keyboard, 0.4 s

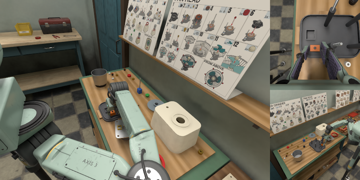R -108 551 554, -21 90 39, 88 0 48, 37. Base. Camera 615, 2 58 81, 100 -3 0

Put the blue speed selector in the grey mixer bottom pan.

> r14
